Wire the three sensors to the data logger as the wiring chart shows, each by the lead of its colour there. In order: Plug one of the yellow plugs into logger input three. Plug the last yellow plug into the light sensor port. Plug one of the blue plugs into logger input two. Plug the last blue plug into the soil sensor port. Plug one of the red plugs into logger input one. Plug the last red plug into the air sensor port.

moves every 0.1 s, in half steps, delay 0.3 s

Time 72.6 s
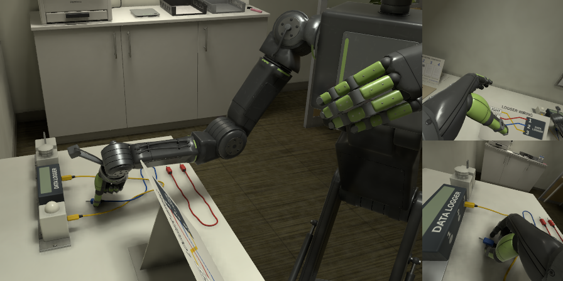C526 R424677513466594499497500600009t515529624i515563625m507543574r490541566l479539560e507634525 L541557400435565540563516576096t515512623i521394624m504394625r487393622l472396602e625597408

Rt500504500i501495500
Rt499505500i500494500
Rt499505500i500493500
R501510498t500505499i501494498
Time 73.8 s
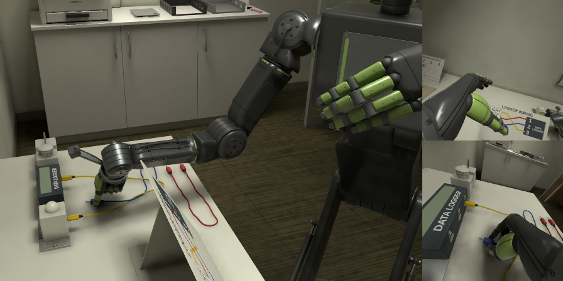C526 R424676513466594499497501600001t515534624i516556625m507544569r490540561l479539555e508634525 L541557400435565540563516576096t515512623i521394624m504394625r487393622l472396602e625597408

R489452517497482500500t501510498i502490497m500500497r500501497l500501498e491500531
R480466525499474502500t501510497m500500497
R471476531502472501500l500501499
R467484530503474502500m500501498r499501499l500501499
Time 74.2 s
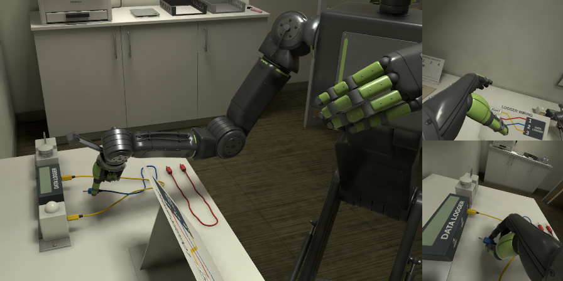C526 R422666514466594494489502599001t515534625i516557626m507544566r491541558l479540553e507634529 L541557401435565540563516576096t515512623i521394624m504394625r487393622l472396602e625597408

R470496519502478501500
R479510511500482500500
R488518503500490500500r500502499l500501499
R493518499502494501500
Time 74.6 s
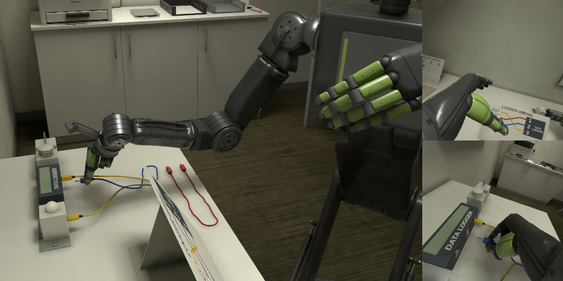C526 R415664520467594489470501595002t515534624i516557626m507545563r490542557l478541551e505634536 L541557401435565540563516576096t515512623i521394624m504394625r487393622l472396602e625597408

R497510498
R497502500
hold
R500496500
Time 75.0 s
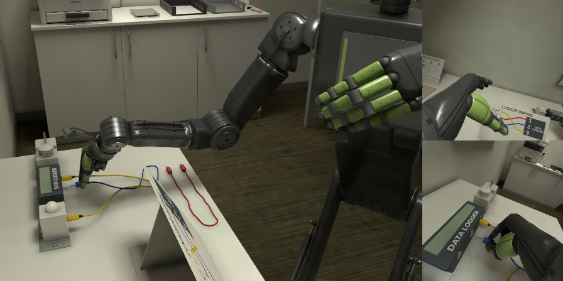C526 R413668520468594488465500594002t515534624i516557626m507545563r490543556l478542551e504634538 L541557401435565540563516576096t515512623i521394624m504394625r487393622l472396602e625597408

hold
R501496498
hold
hold
hold
